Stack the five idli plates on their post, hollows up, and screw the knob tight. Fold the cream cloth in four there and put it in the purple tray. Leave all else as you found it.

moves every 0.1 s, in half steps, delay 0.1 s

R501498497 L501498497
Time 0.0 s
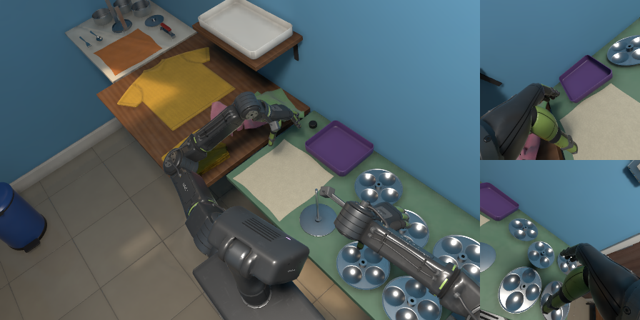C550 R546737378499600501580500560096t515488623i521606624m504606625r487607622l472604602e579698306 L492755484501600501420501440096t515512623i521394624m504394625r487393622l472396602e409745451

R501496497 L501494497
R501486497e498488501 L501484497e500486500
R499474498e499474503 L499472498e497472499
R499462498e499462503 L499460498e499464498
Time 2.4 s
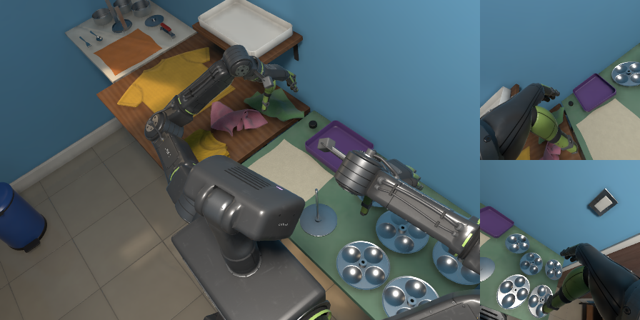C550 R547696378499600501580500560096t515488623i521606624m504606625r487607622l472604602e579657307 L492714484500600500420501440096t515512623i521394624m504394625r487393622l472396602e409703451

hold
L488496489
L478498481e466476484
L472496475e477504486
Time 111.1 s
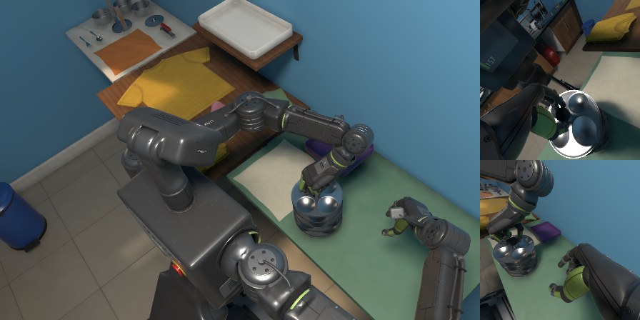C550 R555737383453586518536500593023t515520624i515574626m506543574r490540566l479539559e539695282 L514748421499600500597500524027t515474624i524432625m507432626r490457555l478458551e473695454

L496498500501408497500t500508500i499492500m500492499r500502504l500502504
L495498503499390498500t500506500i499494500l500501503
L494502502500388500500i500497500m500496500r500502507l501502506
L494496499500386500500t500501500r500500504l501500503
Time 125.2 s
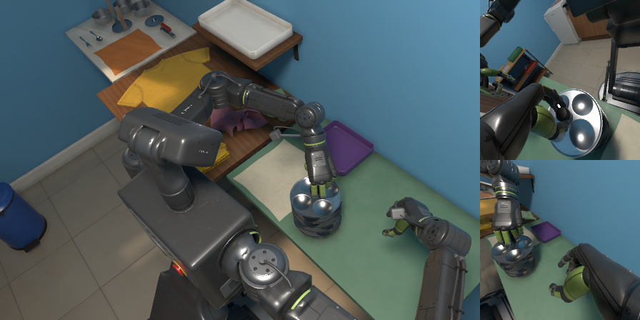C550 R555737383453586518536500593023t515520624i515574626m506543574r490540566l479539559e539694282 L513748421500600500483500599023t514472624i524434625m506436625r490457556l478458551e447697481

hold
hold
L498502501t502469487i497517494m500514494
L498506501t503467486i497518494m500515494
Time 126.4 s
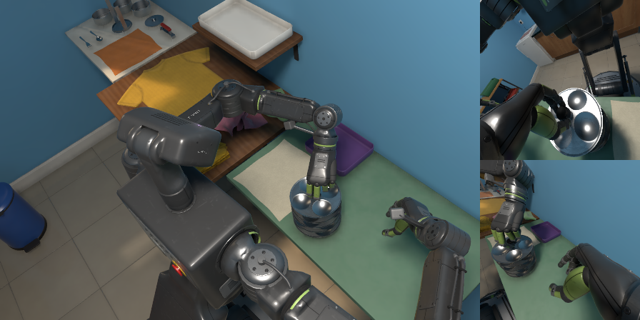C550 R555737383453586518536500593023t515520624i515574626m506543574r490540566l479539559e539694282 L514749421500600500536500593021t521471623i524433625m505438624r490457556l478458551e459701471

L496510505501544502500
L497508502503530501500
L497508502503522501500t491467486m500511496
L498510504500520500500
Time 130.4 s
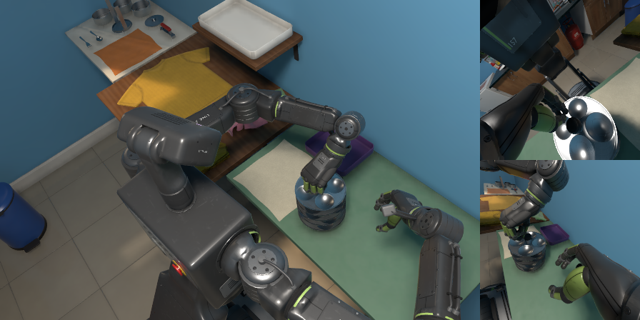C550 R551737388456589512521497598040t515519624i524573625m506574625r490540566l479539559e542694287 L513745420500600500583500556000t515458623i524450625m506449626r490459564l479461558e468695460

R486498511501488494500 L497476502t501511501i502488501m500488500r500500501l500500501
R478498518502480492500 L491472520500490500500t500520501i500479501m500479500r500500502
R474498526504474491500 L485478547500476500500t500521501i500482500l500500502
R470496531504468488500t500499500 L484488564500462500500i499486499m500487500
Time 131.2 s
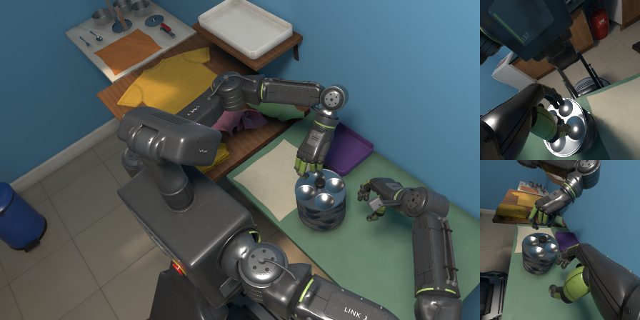C550 R543737397467594503484491598043t515518624i523576625m506576625r490540566l479539560e550695299 L510740439499600500554500584040t515481625i524426625m506426625r490460566l478461560e454693476

R469498529503466486500 L491502565502448499500
R467498530503468486500 L491502565499446498500
R468498532506468487500 L490500567499446498500
R468498532506468487500 L490502567500448500500e447498529
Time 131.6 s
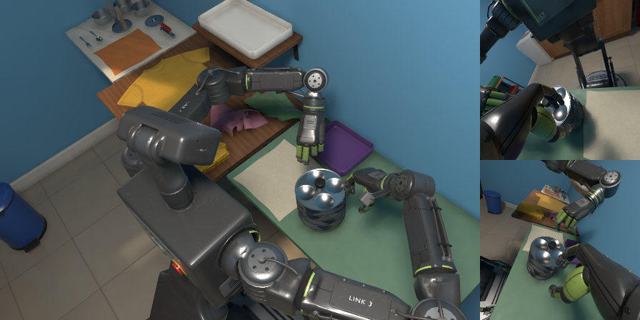C550 R537738404477597499459491591043t515518624i523576625m506576625r490540566l479539560e555695310 L509741453500600500515500599041t515481625i524426625m506426625r490460566l478461560e441695484

R467500530504470488500 L493508564502448499500
R467500530504472488500e514492553 L492516562502448499500
R468502532504472488500e512490556 L491524560500448500500
R468504532503474489500e509500556 L490544556500448500500
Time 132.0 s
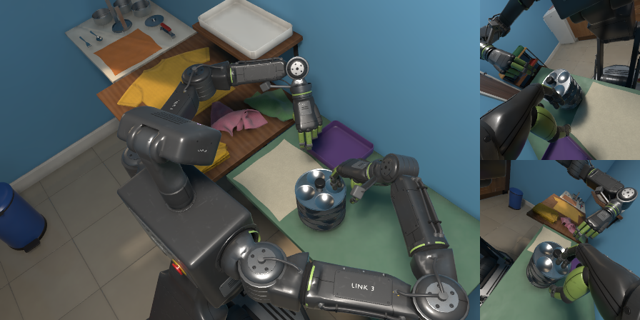C550 R530738411487599498439493579043t515518624i523576625m506576625r490540566l479539560e558694321 L507744468500600500476500597041t515481625i524426625m506426625r490460566l478461560e430696489

R466506533504474491500e507506557 L493564549501450497500
R469506534504476491500e506502558 L494580539501456497500
R469506534504478491500 L494592525500464500500
R470506531503482493500 L495598515500470500500
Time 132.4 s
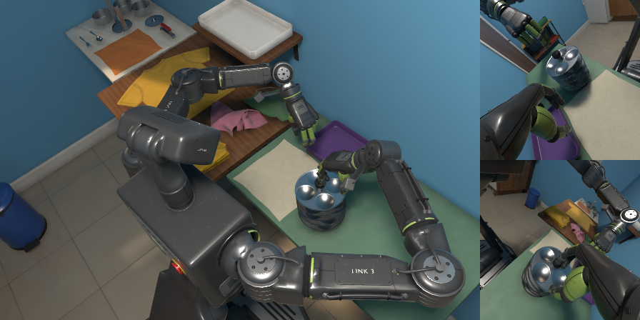C550 R524740419494600498424497565043t515518624i523576625m506576625r490540566l479539560e559695333 L506759478500600500443500582041t515481625i524426625m506426625r490460566l478461560e422704491

R471506530503484493500 L496596512502472499500e488540496
R475508525503486493500 L495586508502478499500e494532494
R479506520502488496500 L499570506501486497500
R486504511501492497500 L498554501
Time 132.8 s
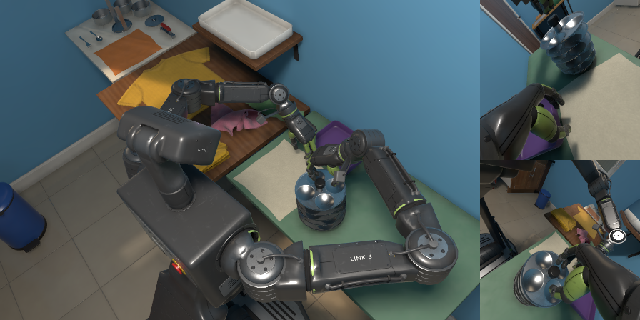C550 R518742425499600499417500556043t515518624i523576625m506576625r490540566l479539560e559695342 L505780481500600500429500570041t515481625i524426625m506426625r490460566l478461560e420712490

L499538498502498499500
R499498498502500499500 L499520498
L499506498500500500500
hold
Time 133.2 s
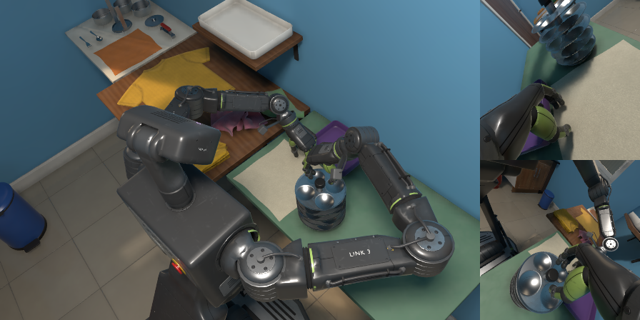C550 R517742427500600500416500554043t515518624i523576625m506576625r490540566l479539560e559695343 L505787481500600500428500569041t515481625i524426625m506426625r490460566l478461560e420715489

hold
R497498499
hold
R497500499
R496506500
R493514500
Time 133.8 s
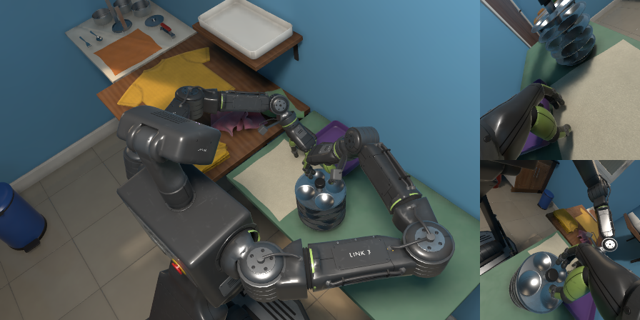C550 R517743427500600500416500554043t515518624i523576625m506576625r490540566l479539560e559696344 L506787481500600500428500569041t515481625i524426625m506426625r490460566l478461560e421715489

R493520500
R497520499t500505500i500495500m500496500
R499518498
R499512498t500505500m500496500
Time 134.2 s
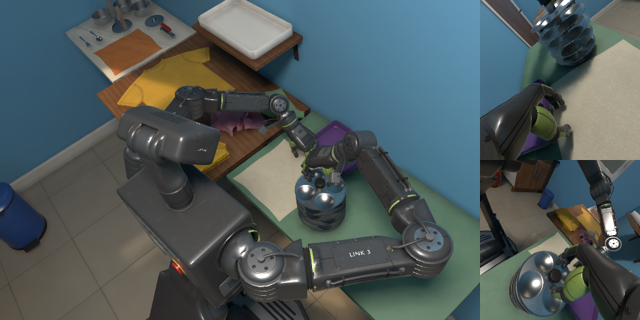C550 R516747427500600500416500554039t515520624i523573625m506574625r490540566l479539560e559698344 L506787481500600500428500569041t515481625i524426625m506426625r490460566l478461560e421715489

R499504498t500504500i500495500m500496500
Rt500504500m500496500
Rt500504500i500495500m500496500
Rt500504500i500495500m500496500
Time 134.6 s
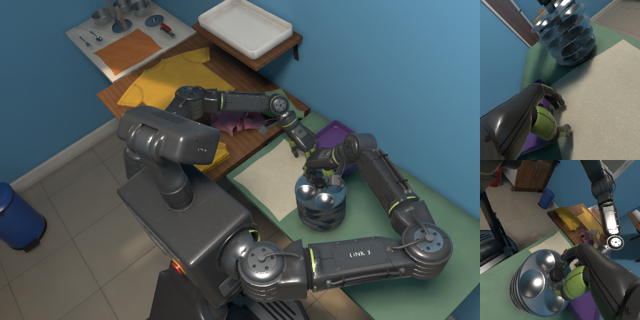C550 R516748427500600500416500554029t515525624i524568625m506569625r490540566l479539560e559698344 L506787481500600500428500569041t515481625i524426625m506426625r490460566l478461560e421715489

Rt500499500i501500500m500496500
Ri500501500m500496500
Rt501511498i499494499m500497499r500500499l500500499
Rt502526492i498487496m500490495r500500497l500500497
Rt503529491i498485496m500488495l501500497
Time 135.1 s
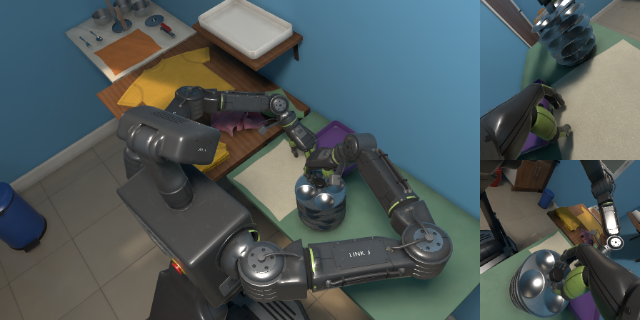C550 R516748427500600500416500554025t515526624i524566626m506566625r490540565l478539559e559698344 L505787481500600500428500569041t515481625i524426625m506426625r490460566l478461560e421715489

Rm500488495r500500497
Ri498485495r500500497l501501498
Rm499488495l501500498
R498498497r499500497l500500498
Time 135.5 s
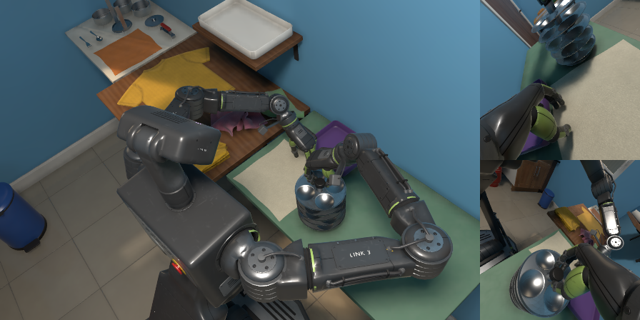C550 R517748427500600500416500554023t514527624i524566625m506565625r491540561l479540555e559698344 L506787481500600500428500569041t515481625i524426625m506426625r490460566l478461560e421715489

Rr499500497l500500498
hold
Ri498486496r500501497l500501498
hold
hold
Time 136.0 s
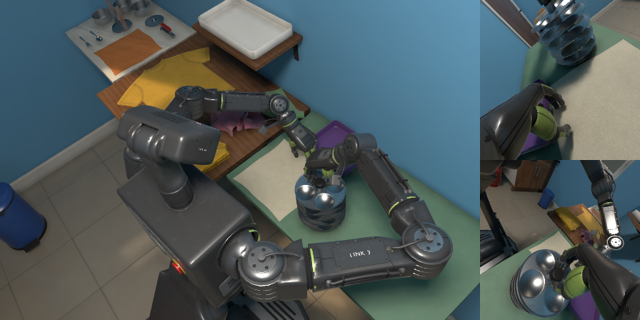C550 R517748427500600500416500554023t514527624i524566626m506565625r490541558l478541552e559698344 L506787481500600500428500569041t515481625i524426625m506426625r490460566l478461560e420715489

R498500497t505529489i497484495m500487495r500501499l500501498
R498502497t506533487i497482494m500485494r500501499
R498502497500504500500t507536484i497480493m499483493
R498504497500510500500r500501499
R498504497500516500500t507536484
R497504495500520500500
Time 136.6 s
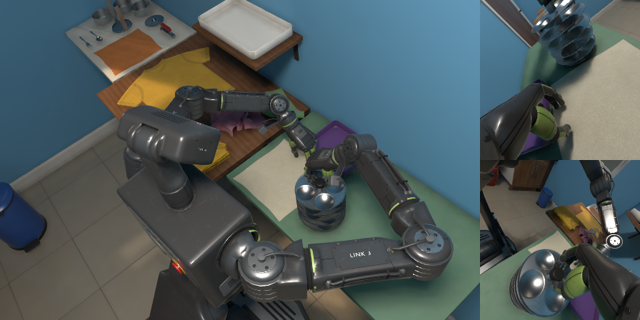C550 R517749427500600500419500558021t513528624i525566625m505564624r490542556l478542551e559698342 L506787481500600500428500569041t515481625i524426625m506426625r490460566l478461560e420715489

R498504497500522500500
R496504498498524501500
R496504498500524500500t511535484i495479492m501485493r499501500e501490490
R496504498499524498500 L499498498
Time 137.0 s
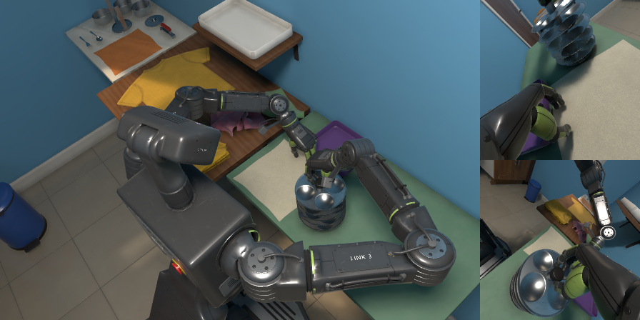C550 R517749427500600500429500571021t510529624i526565625m504564624r490542556l478542551e559697339 L506787481500600500428500569041t515481625i524426625m506426625r490460566l478461560e421715489

R497504499499524498500
R499504498500524500500
R500504500500526500500t513536484i496481493
R500504500500526500500
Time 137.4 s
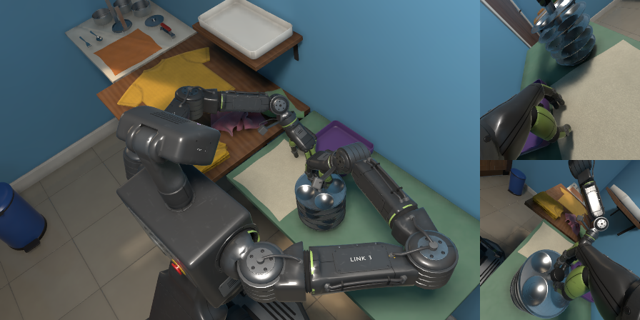C550 R516749427500600500442500582021t510528623i524564625m505565625r489543556l478542551e559695337 L505787481500600500428500569041t515481625i524426625m506426625r490460566l478461560e421715489

R500504500500518500500
hold
Rt514536484m500483493
hold
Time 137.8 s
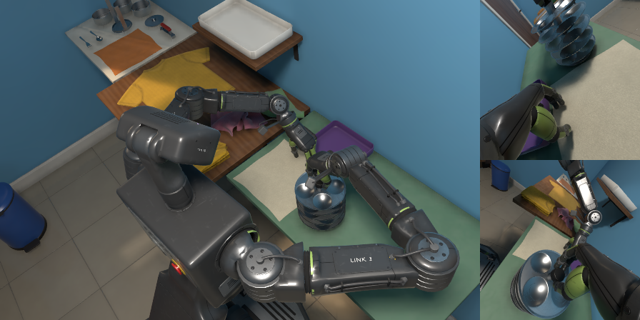C550 R516749427499600501450499587021t511528624i524564625m506565625r489543556l478542551e559695337 L506787481500600500428500569041t515481625i524426625m506426625r490460566l478461560e421715489

hold
R501506497t515536484
R501508497
R501510497499508498500
R501510497499512498500
R501510497497516499500
R501510497497520499500t514537484
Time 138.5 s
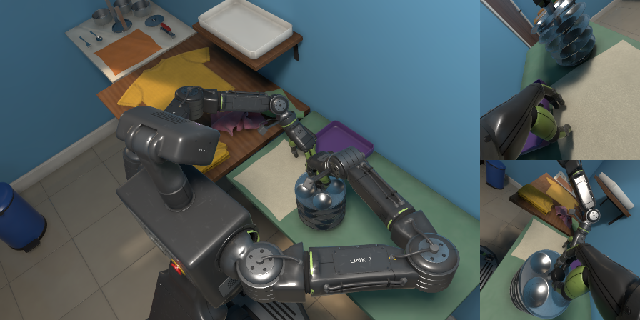C550 R516749427500600501456499590021t512528624i524564625m506565625r489543556l478542551e559695336 L505787481500600500428500569041t515481625i524426625m506426625r490460566l478461560e421715489

R502510499497522499500
R502510499497522499500e501494502
R502510496499518498500
R502510496499512498500t515537483i496481493
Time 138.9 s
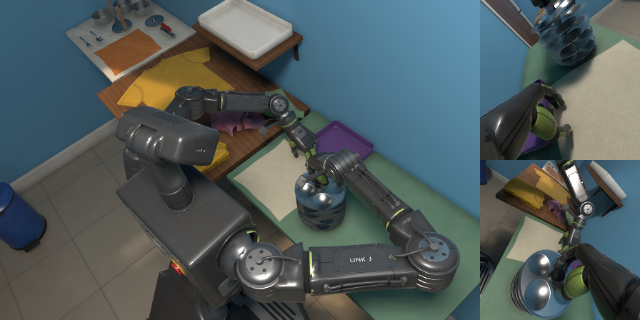C550 R516749427500600501468499595022t514528624i524564625m506565624r489543556l478542551e559694336 L505787481500600500428500569041t515481625i524426625m506426625r490460566l478461560e421715489

R501510497497510499500
R501510497497510499500
R502510496498508501500
R502510496498508501500
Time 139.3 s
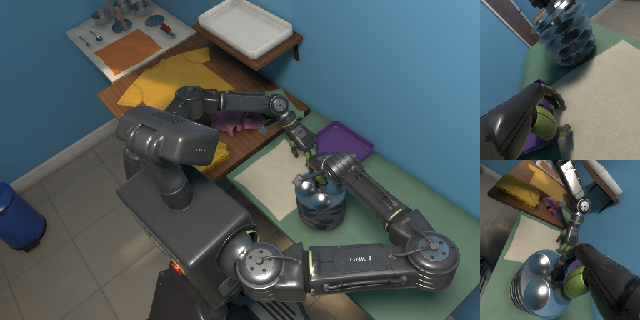C550 R516749427500600501472499596022t515527624i523564625m506565624r489543556l478542551e559694336 L505787481500600500428500569041t515481625i524426625m506426625r490460566l478461560e421715489

R501510497497508499500
hold
Rt509538483m500485494
hold
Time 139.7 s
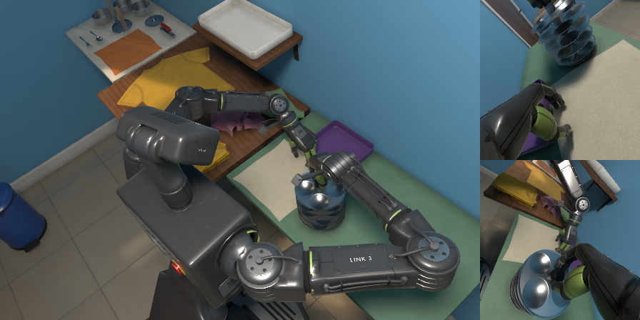C550 R516749427500600501474499597022t517527624i523564625m506564624r489543556l478542551e559694336 L505787481500600500428500569041t515481625i524426625m506426625r490460566l478461560e421715489

Rt508534487i498482494m500487495
R501506497t504516496i499492498m500494498
R500500496t500499500i500501500m500501500
R500496496t500497500i499503500m500502500
R501494497t501496500i499504500m500504500
R501492497t500491500i499509500m500509501r500499502l500499501
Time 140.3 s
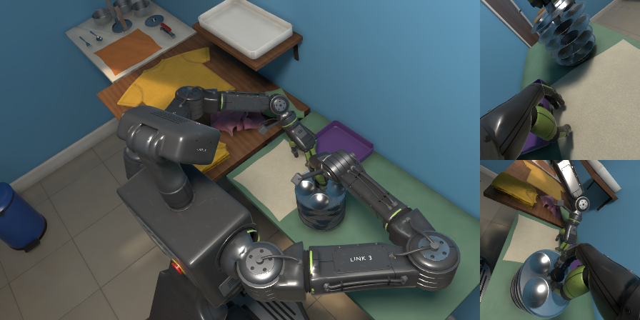C550 R516749427500600500475500597028t517524624i524568625m506567624r489543556l478542551e559693336 L506787481500600500428500569041t515481625i524426625m506426625r490460566l478461560e421715489

R499490498t499493500i499509500m501510501r500498506l501498505
R497476499t498496500i500506500m501505501r500499504l500499504
R496456500t498500500i500501500r501497504l500500504
R473456510500496500500t499501500r501498504l501499504
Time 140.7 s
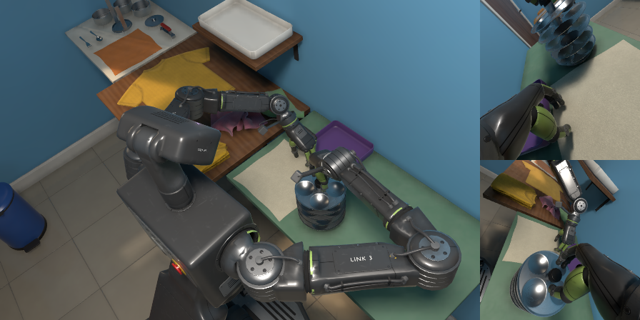C550 R516743427500600500475500597042t516518625i523576625m507575626r490541561l478540555e559691336 L506787481500600500428500569041t515481625i524426625m506426625r490460566l478461560e421715489

R439470527500492500500i500498500m500499500l501499504
R416486539500488500500r500500502e489482587
R406494545500486500500r500501501
R403498545500486500500r500501501l500500501
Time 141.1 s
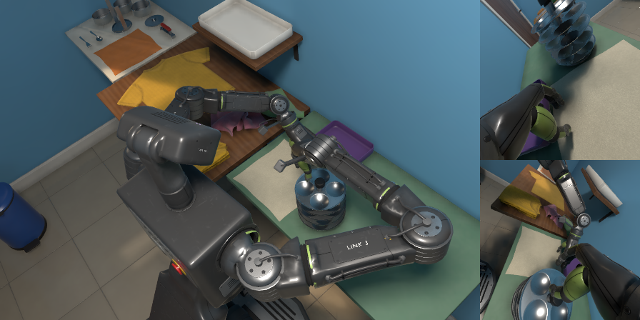C550 R500739435500600499467501594040t515519625i523574625m507574626r491540565l479539559e557687353 L506787481500600500428500569041t515481625i524426625m506426625r490460566l478461560e421715489

R402500543500486500500
R406512542500484500500r499500501
R411528539500484500500
R427552534503488501500
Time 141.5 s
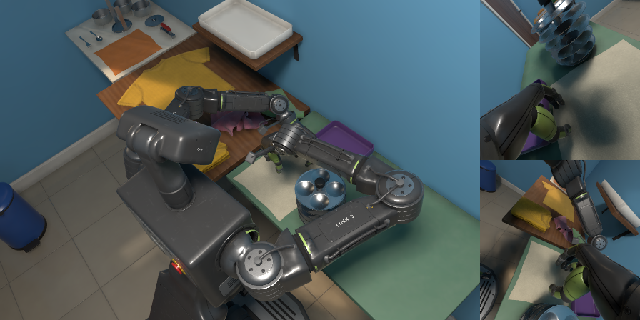C550 R479743445500600498456502590040t515519625i523574625m507574626r490540566l479539560e549689374 L505787481500600500428500569041t515481625i524426625m506426625r490460566l478461560e421715489

R448576526503490501500e468546551 Le503504498
R468594517501492502500
R485602510501492502500
R492604505
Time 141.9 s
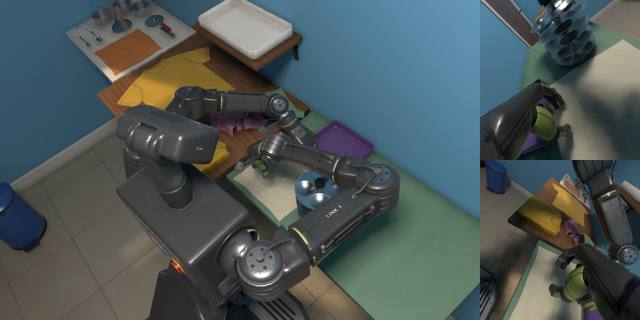C550 R471762450500600499450501587040t515519625i523574625m507574626r490540566l478539560e544701383 L505787481500600500428500569041t515481625i524426625m506426625r490460566l478461560e421715489

R493604504502496499500
R495592503502496499500e483552506
R498572501500496500500e487540501
R499552498e490532499
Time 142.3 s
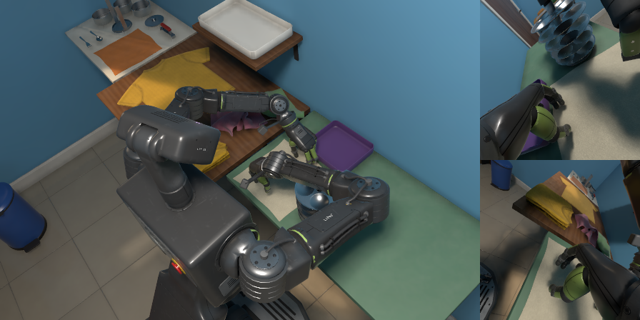C550 R470782451501600499448501585040t515519625i523574625m507574626r490540566l478539560e540714384 L505787481500600500428500569041t515481625i524426625m506426625r490460566l478461560e420715489

R498540497
R501524497
hold
hold
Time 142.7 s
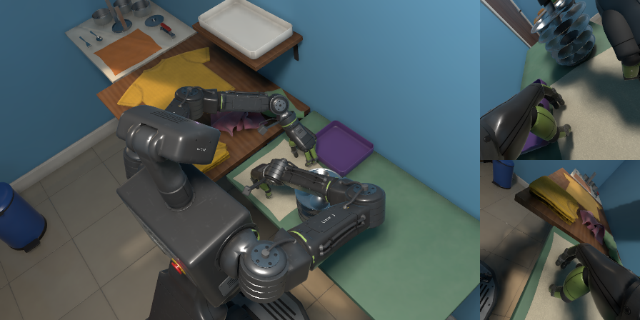C550 R470788451500600499447501585040t515519625i523574625m507574626r490540566l478539560e539717384 L505787481500600500428500569041t515481625i524426625m506426625r490460566l478461560e420715489

hold
hold
hold
R502498496
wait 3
